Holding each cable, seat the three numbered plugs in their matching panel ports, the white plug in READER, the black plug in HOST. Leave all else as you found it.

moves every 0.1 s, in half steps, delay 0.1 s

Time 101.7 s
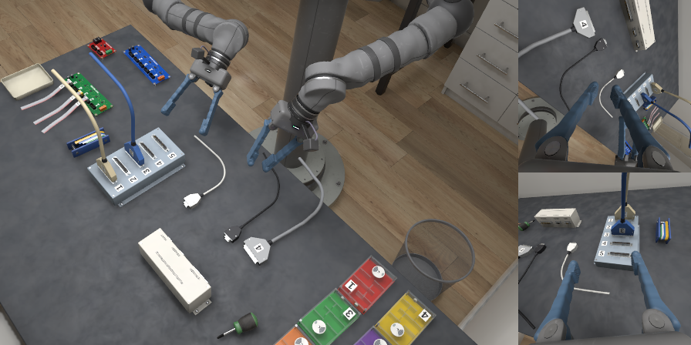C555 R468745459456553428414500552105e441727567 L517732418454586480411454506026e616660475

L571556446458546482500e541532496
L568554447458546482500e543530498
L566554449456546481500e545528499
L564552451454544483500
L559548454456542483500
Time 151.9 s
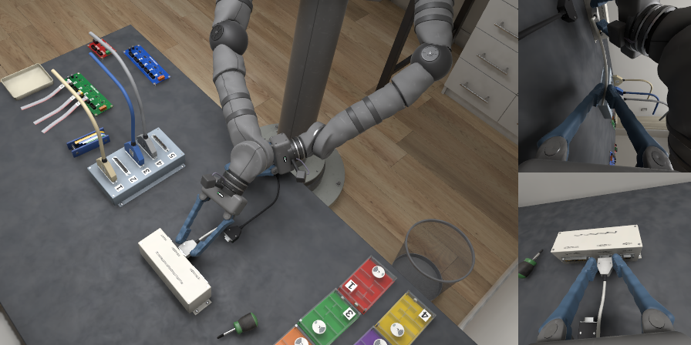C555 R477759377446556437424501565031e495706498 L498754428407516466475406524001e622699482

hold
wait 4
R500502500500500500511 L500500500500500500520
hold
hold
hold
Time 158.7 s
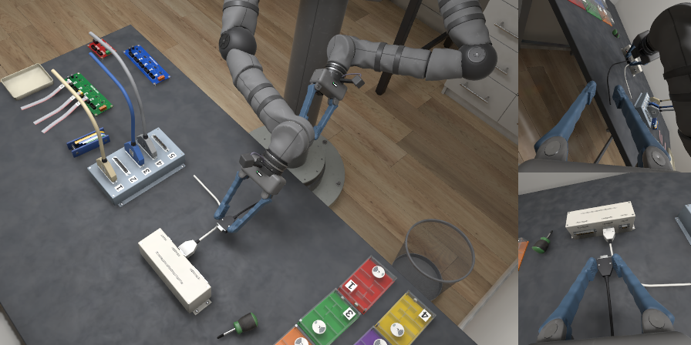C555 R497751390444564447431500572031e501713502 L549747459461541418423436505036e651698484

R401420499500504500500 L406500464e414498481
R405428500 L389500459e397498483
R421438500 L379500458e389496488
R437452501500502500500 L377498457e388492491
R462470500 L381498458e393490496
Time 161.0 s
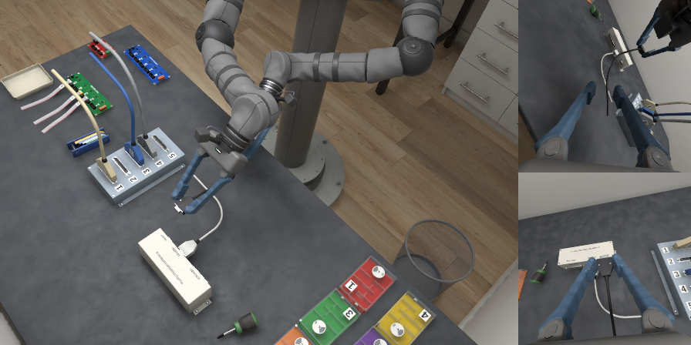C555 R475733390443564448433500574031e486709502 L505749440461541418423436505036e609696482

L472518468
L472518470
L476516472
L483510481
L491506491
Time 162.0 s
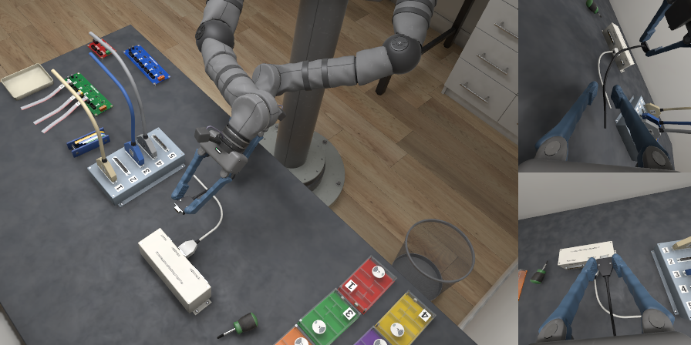C555 R475733390443564448433500574031e486709502 L498754432461541418423436505017e602696484

hold
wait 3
R498524498 L498504498500514502500e516482488
R494546497 L497506495500528502500
R495566495500502500500 L497508493500538502500
R493572495 L495506493500542502500
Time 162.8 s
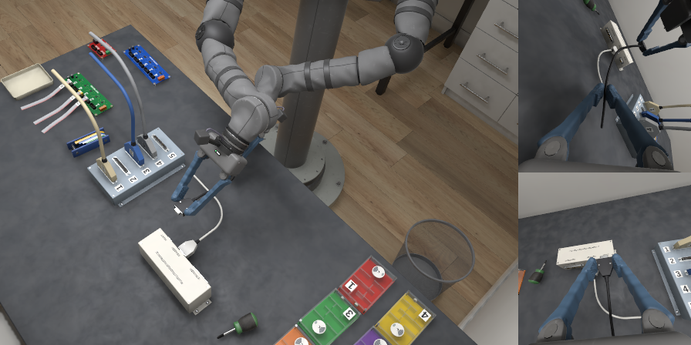C555 R474736390443564449433500574031e487710502 L498754432456540420424436510002e604695483

R495572495 L495506495498544502500
R492572497 L495508495498544502500
R492570497 L497508495498544502500
R493566495500500500500 L497508495500540502500
R493556493 L499508496500534500500
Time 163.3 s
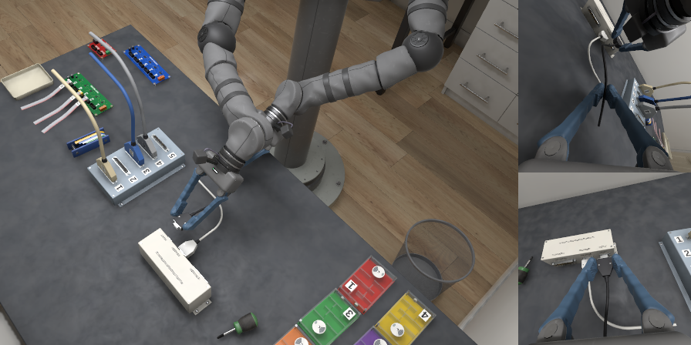C555 R473751389443564449434500575031e488712503 L497755431434538436431435532002e612689479

R491542491 L498506498500528500500
R493526493 L500504498500518500500
hold
hold
hold
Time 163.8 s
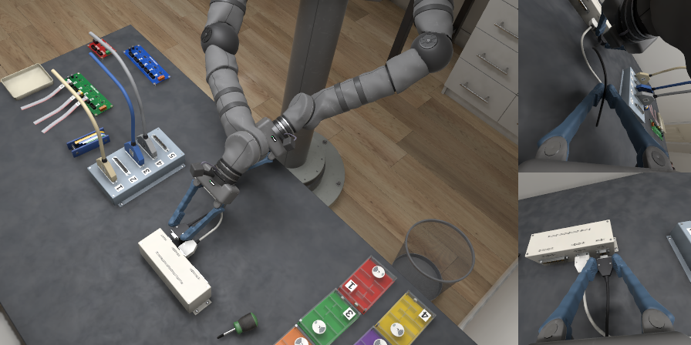C555 R471759388443564449434500575031e490711502 L497757430423538449438435544002e617689478

hold
R497500495 L498500498
R493500493500502500500 L497500495
R493500491 L495500495
R493500491 L495500495
R491500491 L494500497
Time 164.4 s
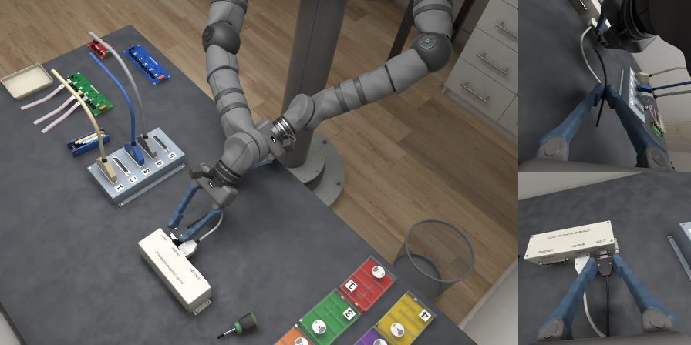C555 R471759387442564450434500575031e491710501 L496757430423538449439435544002e617689478

R487498490 L494500497
R483498489
R480498487
R482498487
hold
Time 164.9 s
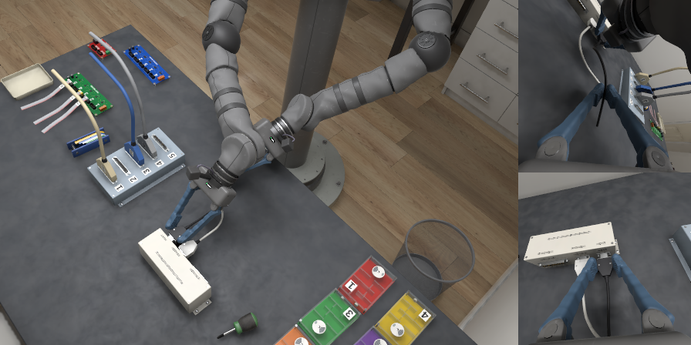C555 R470759386443565449433500574030e491709500 L496756430423538449439435544002e616689479

hold
hold
R491500493
R496500497
R498500498
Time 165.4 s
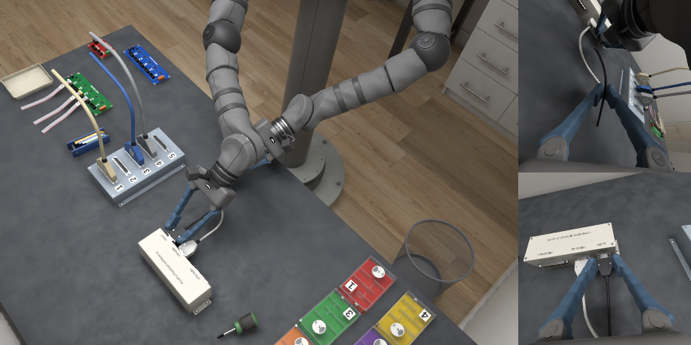C555 R469759386443565450434500575030e491708500 L496756430423538449439435544002e616689479

hold
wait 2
R493498495
R487498492
R483498489
R480496487
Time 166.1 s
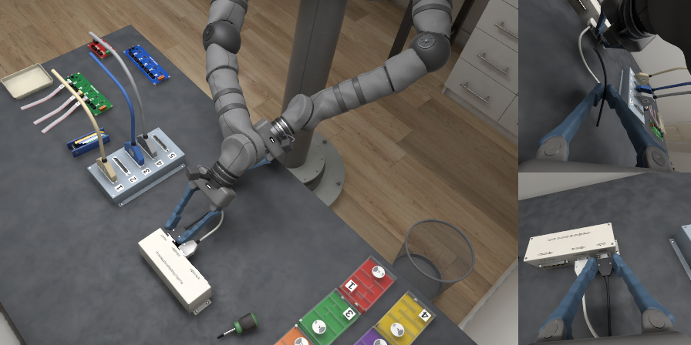C555 R469759386443565449434500575030e491708500 L496756430423538449439435544002e616689479

R478496487
hold
hold
R485496492
R493498495
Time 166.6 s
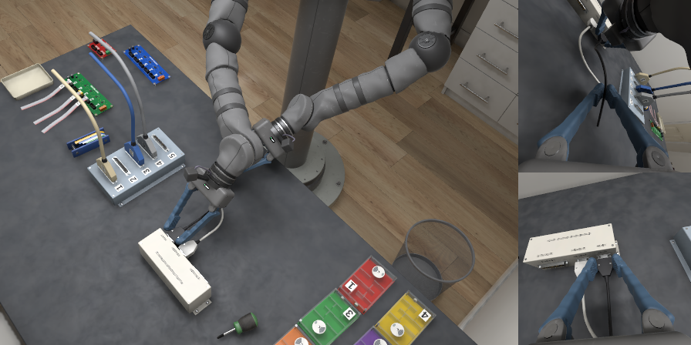C555 R469759385444565450433500575030e491707499 L496756430423538449439435544002e616689479

R500500500
R502500500
hold
hold
hold
R500500502
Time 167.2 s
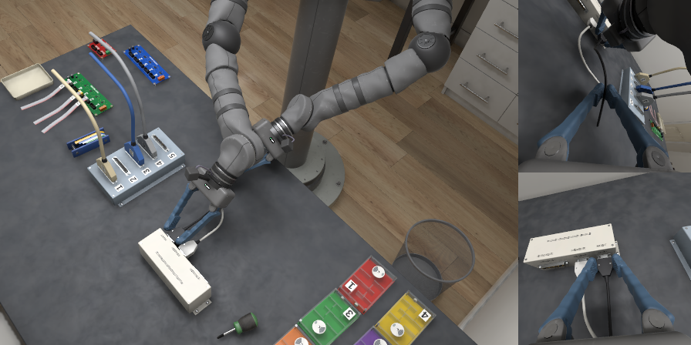C555 R469759385443564449434500575030e491708500 L495757429423538449439435544002e616689479

R497502504500502500510 L500500500500500500520
R497502504500502500506
L500500500
hold
R500502502
hold
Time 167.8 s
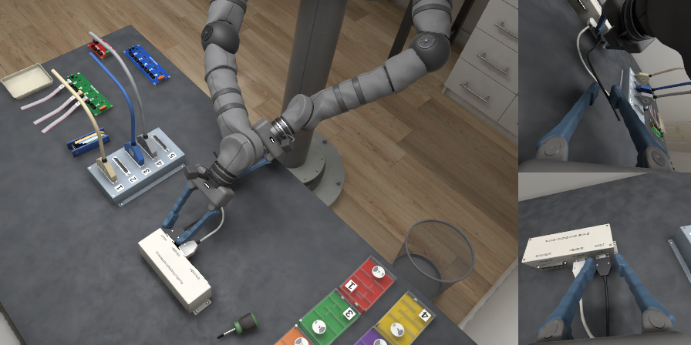C555 R469759386443564449434500575036e490709501 L495756430423538449439435544022e616689479

R502498500 L502500500
R507492505 L509496505
R515482510 L520490513
R520470515 L530484519e532478491
R522458517 L537480524e540474490
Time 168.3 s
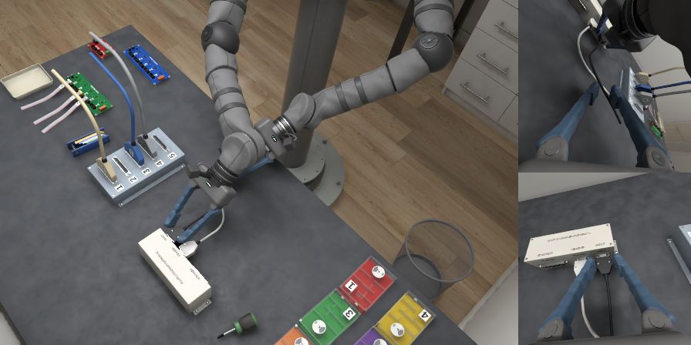C555 R470758387442564449434500575036e490709501 L497756431423538449439435544022e617688478

R518444517 L550476530e552470490
R518424517 L561470539
R518412515 L570466545
R516410515 L570466547
R514422512 L561470541
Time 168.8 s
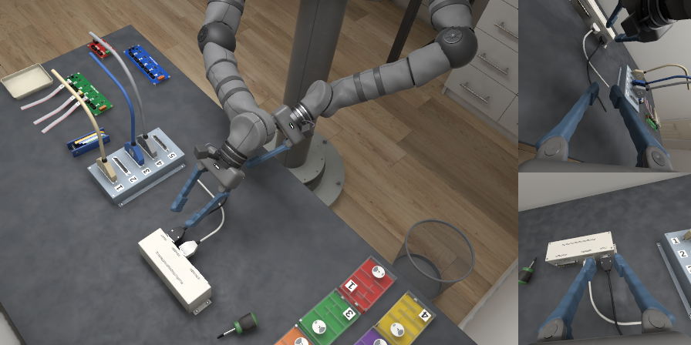C555 R474744390443564449434500575037e488712503 L509750438423538449438435544022e629682476

R511438510 L548476531
R507462507 L530486519
hold
hold
hold
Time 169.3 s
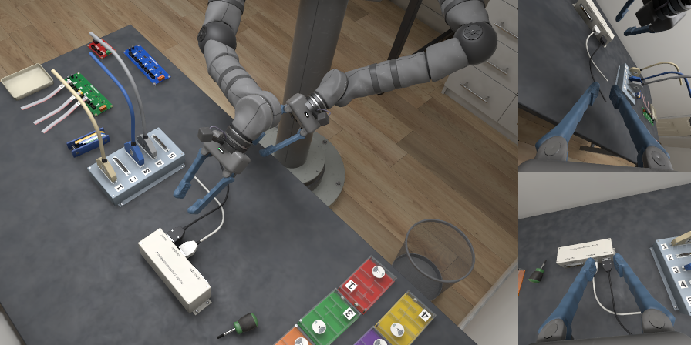C555 R476734392443564449434500575037e488711502 L517746443423538449438435544022e639679476

hold
hold
hold
hold
hold
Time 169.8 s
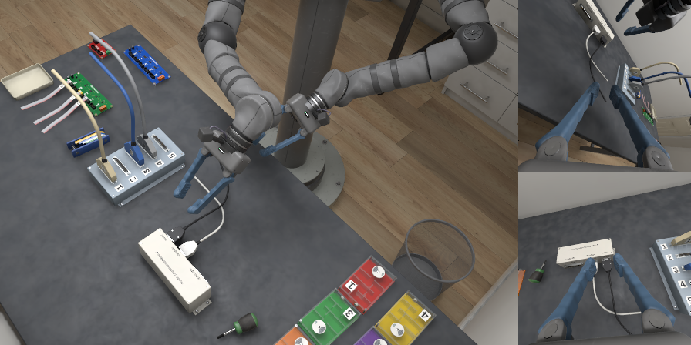C555 R476734392442564449434500575037e488711502 L517746443423538449439435544022e639679476

hold
hold
hold
hold
hold
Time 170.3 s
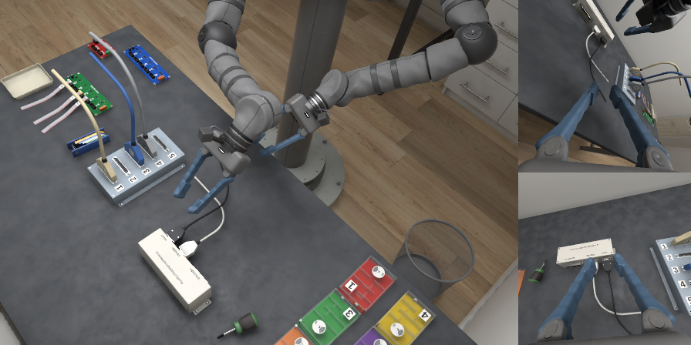C555 R476734392442564449434500575037e488711502 L517746443423538449439435544022e639679476

done
